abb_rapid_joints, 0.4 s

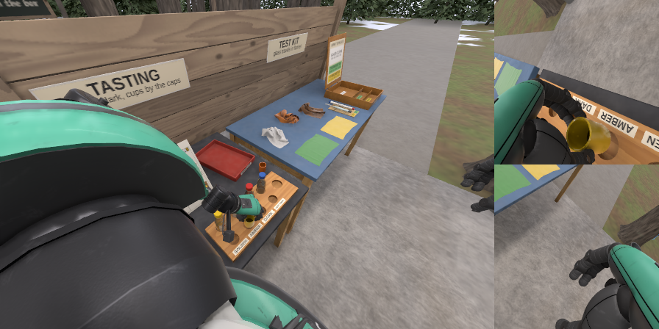R joints 81 48 -71 107 -120 79 -131, 519 -135 422, 0 0 -100, 99 14 0, 50, tips 15 14 124, 24 79 125, 6 79 126, -10 40 66, -21 39 59. L joints 44 85 -101 130 -7 -32 66, 278 263 108, 9 13 -99, -85 52 -1, 33, tips 15 -21 124, 24 -69 126, 6 -68 125, -10 -43 56, -22 -42 51. Torso joints 456. Base. Head 45 45. Camera 58 57 698, 50 50 -71, 71 -71 0
T_ROB_R: MoveAbsJ [81.5,48.1,-70.8,107.4,-119.6,79.4,-130.7], vmax, fine, tool0;
T_ROB_R: g_MoveTo 50.4;
T_ROB_R: Set_thumb [15.4,13.7,124.5];
T_ROB_R: Set_index [23.6,79.1,125.4];
T_ROB_R: Set_middle [6.1,79.0,125.7];
T_ROB_R: Set_ring [-10.1,40.0,65.9];
T_ROB_R: Set_little [-21.1,39.5,59.0];
T_ROB_L: MoveAbsJ [44.1,85.5,-101.2,129.5,-7.3,-32.2,65.6], vmax, fine, tool0;
T_ROB_L: g_MoveTo 32.6;
T_ROB_L: Set_thumb [14.8,-20.9,124.3];
T_ROB_L: Set_index [23.9,-69.2,125.8];
T_ROB_L: Set_middle [6.5,-67.7,124.9];
T_ROB_L: Set_ring [-10.4,-42.9,55.7];
T_ROB_L: Set_little [-21.9,-41.8,51.1];
Set_torso [456.1];
Set_base [0.0,0.0,0.0];
Set_head [44.9,45.0];

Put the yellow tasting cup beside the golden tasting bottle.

T_ROB_R: g_MoveTo 50.3;
T_ROB_R: Set_thumb [15.5,13.7,124.5];
T_ROB_R: Set_index [23.6,79.9,125.3];
T_ROB_R: Set_ring [-10.2,39.9,65.8];
T_ROB_R: Set_little [-21.5,39.6,58.5];
T_ROB_L: MoveAbsJ [36.7,87.2,-104.2,130.3,-26.2,-33.3,79.2], vmax, fine, tool0;
T_ROB_L: g_MoveTo 17.6;
T_ROB_L: Set_thumb [16.6,-43.0,119.2];
T_ROB_L: Set_index [22.1,-56.1,122.5];
T_ROB_L: Set_middle [6.2,-59.2,121.9];
T_ROB_L: Set_ring [-10.6,-42.6,55.7];
T_ROB_L: Set_little [-21.3,-41.0,51.4];
Set_base [0.0,0.2,0.0];
